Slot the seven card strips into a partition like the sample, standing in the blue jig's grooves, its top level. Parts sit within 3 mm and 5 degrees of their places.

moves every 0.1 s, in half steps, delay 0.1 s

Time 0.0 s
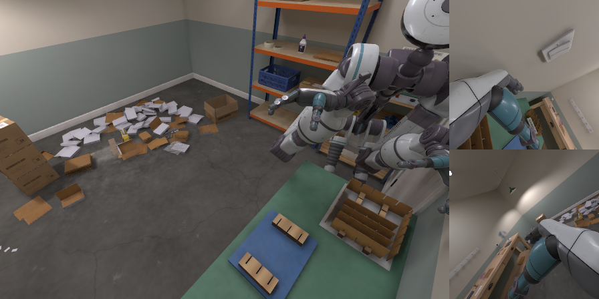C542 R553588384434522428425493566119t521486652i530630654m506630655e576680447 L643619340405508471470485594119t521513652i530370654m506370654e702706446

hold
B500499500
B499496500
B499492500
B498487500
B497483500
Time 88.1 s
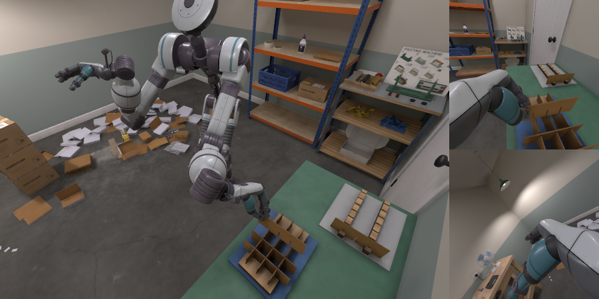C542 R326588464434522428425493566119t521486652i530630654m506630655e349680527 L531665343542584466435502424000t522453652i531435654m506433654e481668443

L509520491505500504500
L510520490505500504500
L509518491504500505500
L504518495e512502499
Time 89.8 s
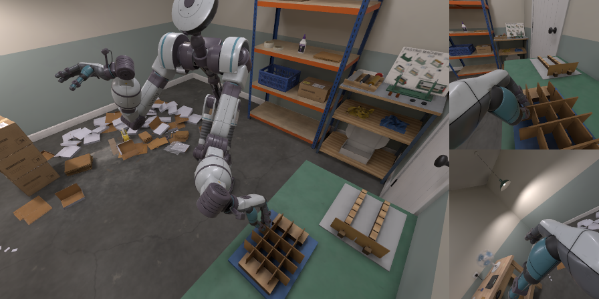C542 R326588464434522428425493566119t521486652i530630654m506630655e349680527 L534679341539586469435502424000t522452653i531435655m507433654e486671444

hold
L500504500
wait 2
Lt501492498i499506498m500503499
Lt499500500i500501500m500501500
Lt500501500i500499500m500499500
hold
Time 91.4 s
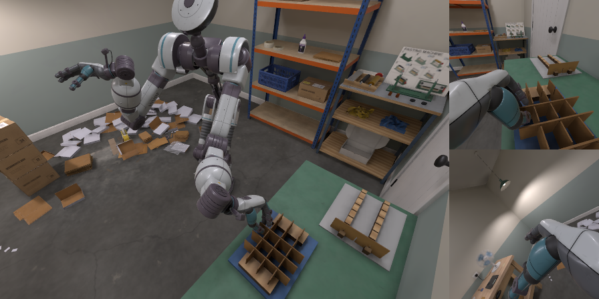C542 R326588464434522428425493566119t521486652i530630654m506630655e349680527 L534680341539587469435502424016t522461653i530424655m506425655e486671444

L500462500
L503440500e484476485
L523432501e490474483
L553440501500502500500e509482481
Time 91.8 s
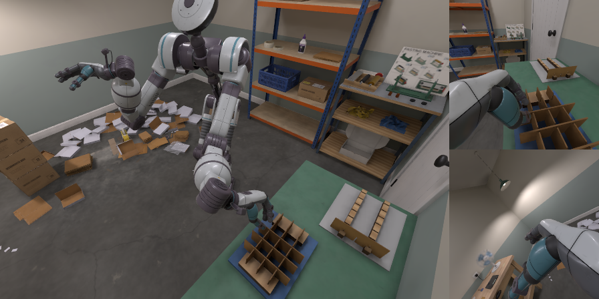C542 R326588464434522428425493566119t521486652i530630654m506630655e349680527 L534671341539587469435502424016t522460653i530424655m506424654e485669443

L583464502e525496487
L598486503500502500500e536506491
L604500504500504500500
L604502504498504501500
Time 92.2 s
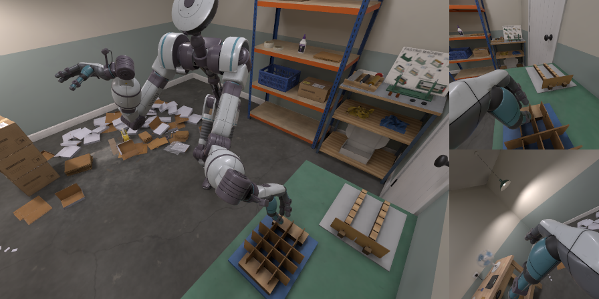C542 R326588464435522428425493566119t521486652i530630654m506630655e349680527 L554664342538587468433502426016t522460653i530424655m506424654e492668439

L602502505497504500500
L602502505
L602504505497504500500
L604502504498504501500
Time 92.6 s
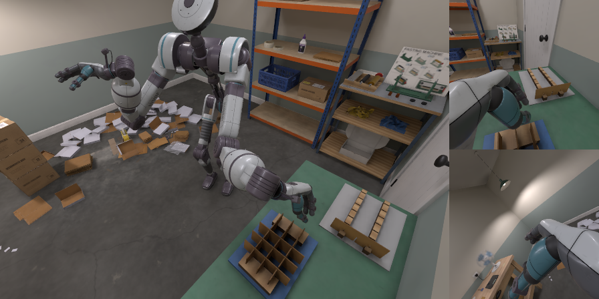C542 R326588464435522428425493566119t521486652i530630654m506630655e349680527 L576665343537587466431501427016t522460653i530424655m506424654e503670438

L602502505498504501500
L602502505
L595510505499502498500
L584520503500502500500
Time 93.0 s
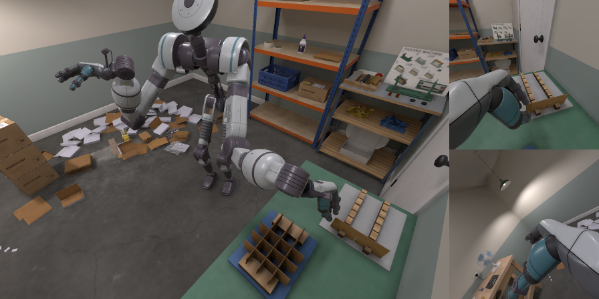C542 R326588464435522428425493566119t521486652i530630654m506630655e349680527 L597666344535587465430500429016t522460653i530424655m506424654e515670437

L560526501
L534524500497502500500
L513518501
L504508502
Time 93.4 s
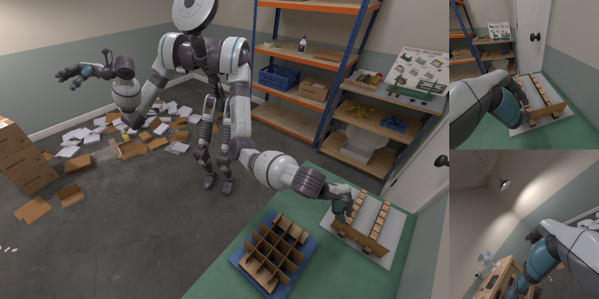C542 R326588464434522428425493566119t521486652i530630654m506630655e349680527 L606671344535587464429499430016t522460653i530424655m506424654e520672438

hold
L500502500
hold
hold
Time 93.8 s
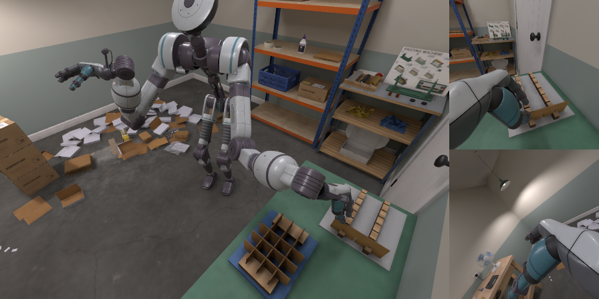C542 R326588464434522428425493566119t521486652i530630654m506630655e349680527 L606671344535586464429499430016t522460653i530424655m506424654e520672438

hold
L500510500
L500524500
L500536500502500499500
L500540500
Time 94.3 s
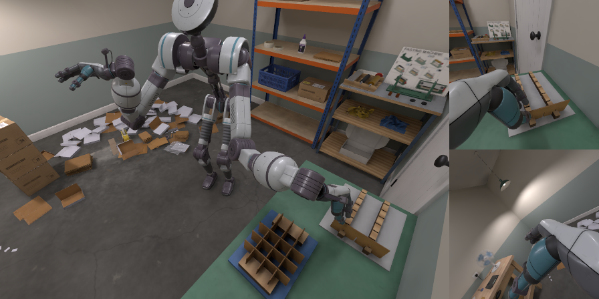C542 R326588464434522428425493566119t521486652i530630654m506630655e349680527 L606675344535586464429499430016t522460653i530424655m506424654e520674439

L500538500
L500530500
L500516500
L500506500500498500500
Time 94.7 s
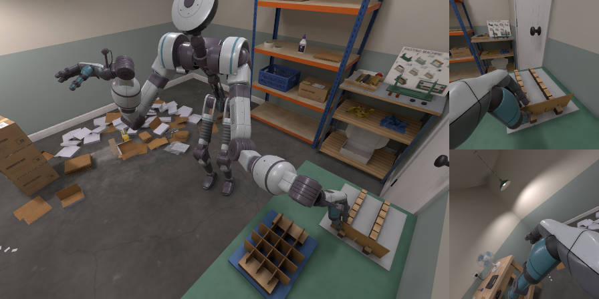C542 R326588464434522428425493566119t521486652i530630654m506630655e349680527 L606682344535587464429500430016t522460653i530424655m506424654e520676441

hold
hold
Li500503500m500502500
Lt499496501i500506500m500505500
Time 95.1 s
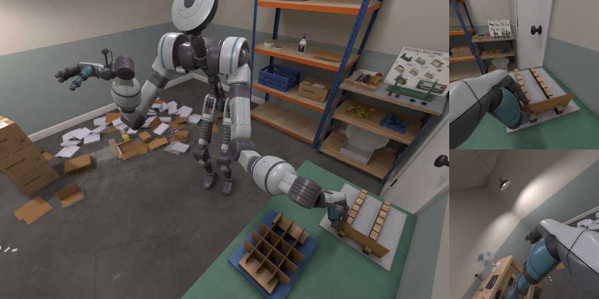C542 R326588464434522428425493566119t521486652i530630654m506630655e349680527 L606682344536586465430500429015t522460653i530424655m506425654e520675441

Li500506500
Lt500496500i500506500m500505500
Lt500494500i500506500m500505500
Lt500494500i500506500m500505500
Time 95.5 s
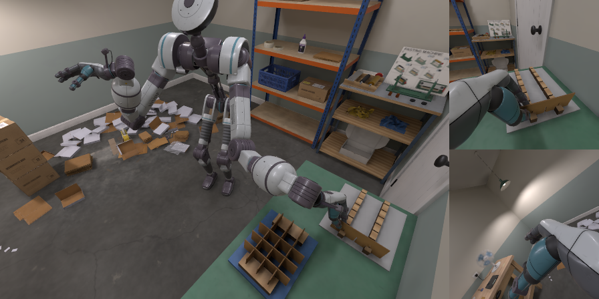C542 R326588464434522428425493566119t521486652i530630654m506630655e349680527 L606682344536587465430500429004t521455653i530432655m505431655e520675441

L500498500t500495500m500505500
L500488500t500496498i500504498m500501499
L500474500t501490496i500508497m501503498
L500448500t502483494i499511495m501505497
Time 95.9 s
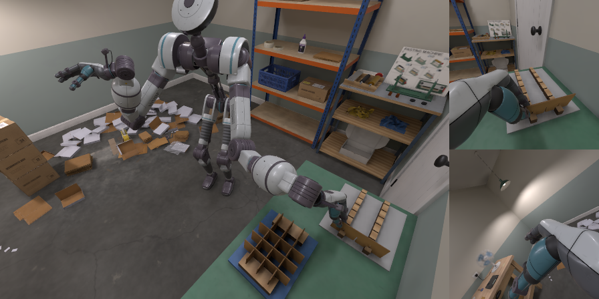C542 R326588464434522428425493566119t521486652i530630654m506630655e349680527 L606679344536587465430500429000t521454653i530434655m506433655e520675440

L498424501t502482493i499512495
L494406502t502482494m500506497
L484406502e483462470
L452432505i500512495e446470480
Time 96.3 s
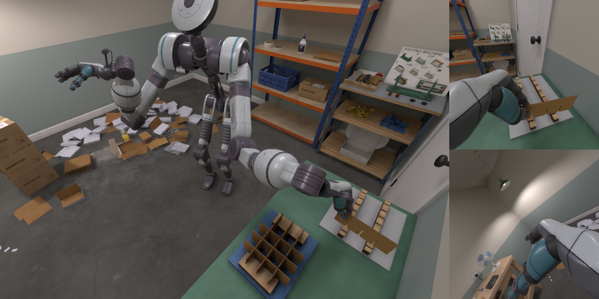C542 R326588464434522428425493566119t521486652i530630654m506630655e349680527 L605662345536586465430500429000t521452653i530435655m506433654e519668435

L416464507500498497500e426488497
L395490509500496497500
L392498511500496497500
L392502511500496497500
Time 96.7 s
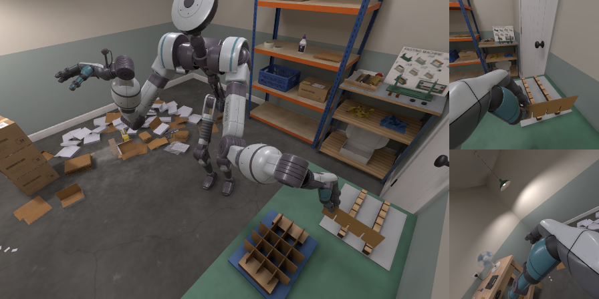C542 R326588464434522428425493566119t521486652i530630654m506630655e349680527 L586656346537586465431501428000t521452653i531435655m506433654e504668436

L392504511500496497500
L394504510500496497500
L392504511500494497500
L391504510499494498500e454506521
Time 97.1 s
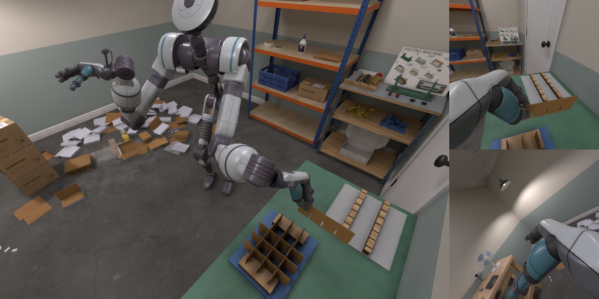C542 R326588464434522428425493566119t521486652i530630654m506630655e349680527 L563656349540585465433502426000t521452653i531435655m506433654e491669441

L394504510499496498500e472512520
L404506510e480512520
L417508508502498499500e470504517
L442514505
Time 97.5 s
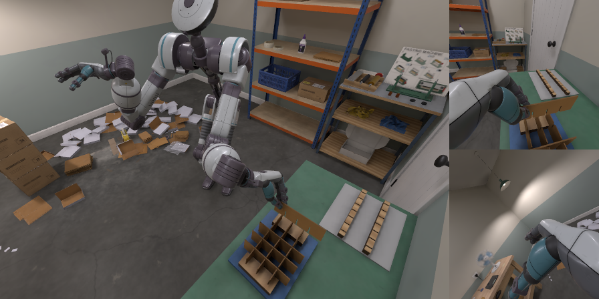C542 R326588464434522428425493566119t521486652i530630654m506630655e349679527 L543657351542584466435502424000t521452653i531435655m506433654e485671445

L467520502
L488516501
hold
L500502500
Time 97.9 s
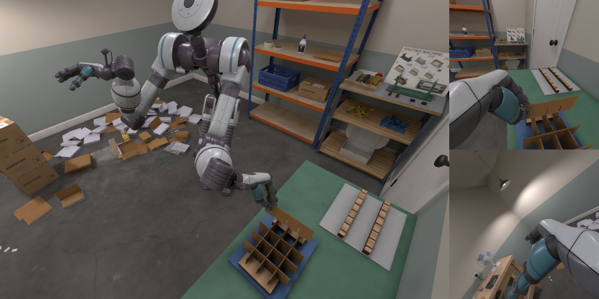C542 R326588464434522428425493566119t521486652i530630654m506630655e349680527 L539660351543584466435503424000t521452653i531435655m506433654e482672446

hold
hold
hold
L503514500498500501500e509510506
L506526501496500501500e515518511
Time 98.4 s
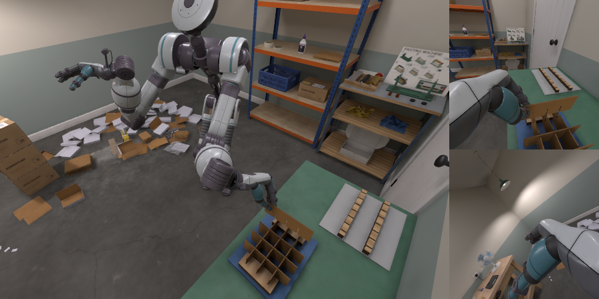C542 R326588464434522428425493566119t521486652i530630654m506630655e349680527 L539660351542584466435502424000t521452653i531435655m506433654e483672447

L506526501e513518511
L502518499e506510505
L500516500501500502500e505506504
L502518499
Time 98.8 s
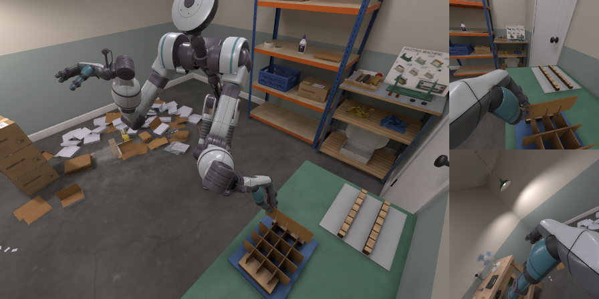C542 R326588464434522428425493566119t521486652i530630654m506630655e349680527 L540665351542584465435501424000t521452653i531435655m506433654e485675448

L506518495502500503500
L510520490505500504500
L510518490504500505500
L507520493504500505500
